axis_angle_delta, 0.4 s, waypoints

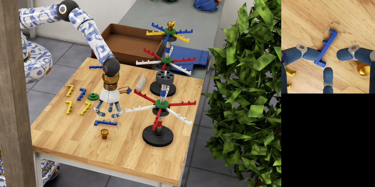R 619 -158 54, -1 -1 -100, 15 -99 0, 34, tips 0 -25 132, 21 12 133, -21 12 132. Base. Camera 1071 -1540 1132, -19 82 -55, 96 27 7

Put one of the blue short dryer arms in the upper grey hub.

position: 0.2 -0.1 -2.5; rotation: -0.26 -0.87 -0.42 1.0; gripper: 3.4; index: 0.0 0.0 0.0; middle: 0.0 0.0 0.0
base: 0.0 0.0 0.0
